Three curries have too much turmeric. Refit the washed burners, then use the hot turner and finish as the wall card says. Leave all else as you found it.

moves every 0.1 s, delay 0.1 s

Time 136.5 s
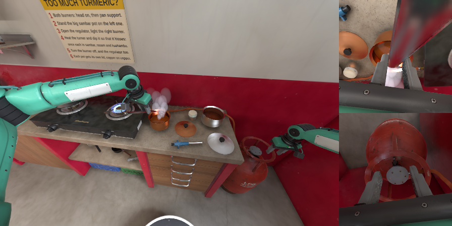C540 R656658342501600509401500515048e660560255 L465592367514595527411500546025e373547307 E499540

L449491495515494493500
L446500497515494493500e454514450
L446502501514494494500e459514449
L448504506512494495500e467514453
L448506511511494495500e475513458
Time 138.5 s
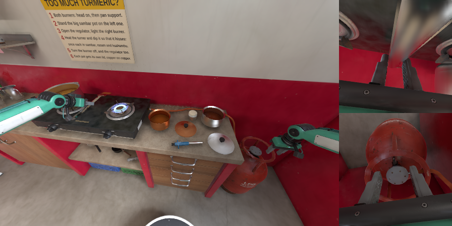C540 R656658343501600509401500515048e661560255 L368612404512564576401500515025e347567272 E499540

L501521502500500500500
L501509499
hold
hold
hold
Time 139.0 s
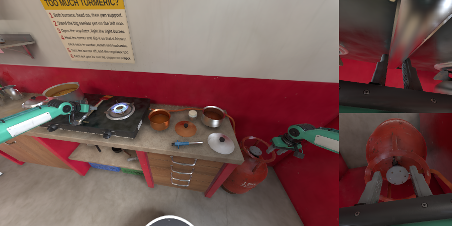C540 R656657343501600509401500515048e661560255 L368620405512563577401500515025e347567273 E499540

L500500499499500500525
hold
hold
hold
hold
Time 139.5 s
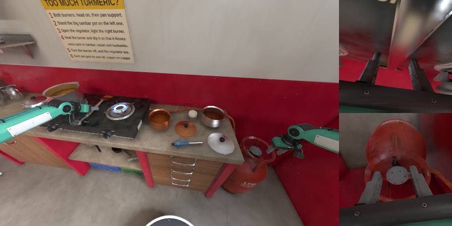C540 R656657343501600509401500515048e661560255 L368620405512564576401500515050e347567273 E499540

hold
L499491491
L498483481
L499478467
L501479456
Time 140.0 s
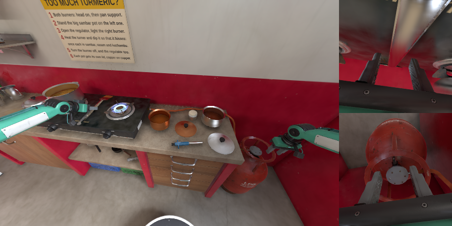C540 R656657343501600509401500515048e661560255 L368616400511564576401500515050e344565265 E499540

L504485448
L507491445499501499500
L512497445497501495500
L516501449496502491503
L519505458494503487500
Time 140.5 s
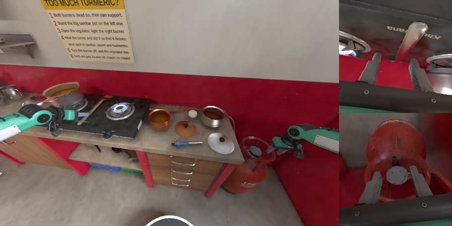C540 R656657343501600509401500515048e661560255 L372610373515565575401505515050e338562242 E499540

L519508468492503483500
L519510477491503482500
L519510482491504482503
L518510485491504482500
L517509487492503483500
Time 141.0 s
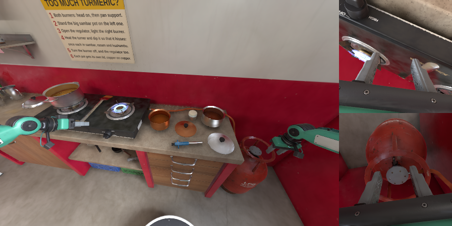C540 R656657343501600509401500515048e661560255 L382615359539567564408536517056e338561236 E499540

L517509488492503483500
L517510488491503483500
L517509489491503482500
L517509489492503483504
L517508489492504483500
